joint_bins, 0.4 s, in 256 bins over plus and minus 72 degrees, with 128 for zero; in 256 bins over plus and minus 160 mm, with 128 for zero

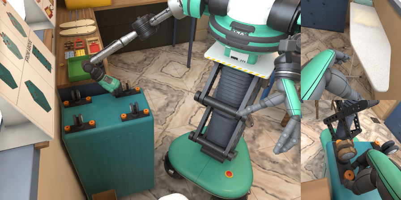R joints 19 51 -15 51 78 -104 -125, 289 -502 732, -24 -8 -97, -28 96 -1, 9, tips 16 30 124, 15 65 126, 6 44 67, -9 39 59, -21 39 53. L joints 70 65 -57 135 -136 97 -34, 484 211 1109, 59 -40 -70, -36 -91 21, 96, tips 15 12 123, 21 -106 124, 4 -106 125, -13 -107 122, -28 -104 102. Torso joints 298. Base. Camera 944 232 1568, -58 -45 -68, -60 80 -2

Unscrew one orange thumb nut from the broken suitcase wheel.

106 129 155 134 146 145 166 38 129 120 129 127 135 129 128 128 129 128 128 130 128 128 129 128 128 128 128 128 128 128 255 128 128 128 128 128 128 128 128 128 128 128 128 128 128 128 128 128 128 128
